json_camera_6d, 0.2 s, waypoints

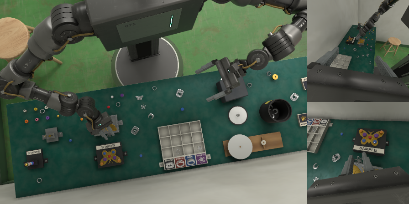R -214 160 1257, 35 66 67, -86 51 -6, 26. L 195 -65 1001, -82 41 40, -30 -90 32, 110. Base. Camera 1354, 0 -11 -99
{"right": {"position": [-0.214, 0.160, 1.257], "rotation": [0.380, 0.550, -0.744, -0.856, 0.514, -0.056], "gripper": 0.026}, "left": {"position": [0.195, -0.065, 1.001], "rotation": [-0.490, -0.146, -0.860, -0.296, -0.900, 0.321], "gripper": 0.110}, "base": [0.000, 0.000, 0.000]}

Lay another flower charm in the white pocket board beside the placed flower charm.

{"right": {"position": [-0.159, 0.179, 1.254], "rotation": [0.417, 0.526, -0.741, -0.823, 0.565, -0.062], "gripper": 0.021}, "left": {"position": [0.196, -0.065, 1.001], "rotation": [-0.489, -0.146, -0.860, -0.296, -0.900, 0.321], "gripper": 0.110}, "base": [0.000, 0.000, 0.000]}
